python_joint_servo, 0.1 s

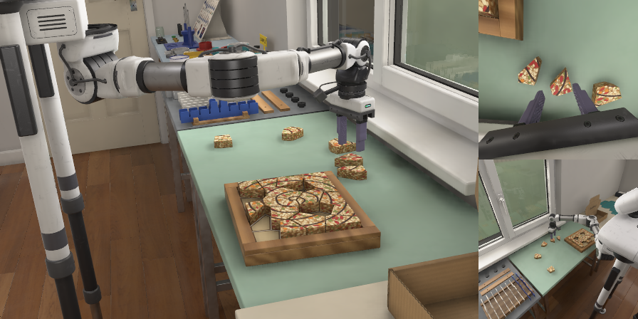R joints 46 93 -94 82 94 -87 16, 826 -57 63, 0 0 -100, -32 95 0, 55. Torso joints 565. Base. Camera 320 -1262 542, 17 92 -37, 98 -21 -7
arm.servo_j([0.811, 1.631, -1.639, 1.431, 1.642, -1.515, 0.288])
arm.gripper.move(0.055)
torso.move(0.565)
base.move(0.000, 0.000, 0.000)

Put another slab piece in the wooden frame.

arm.servo_j([0.786, 1.617, -1.642, 1.403, 1.632, -1.511, 0.224])
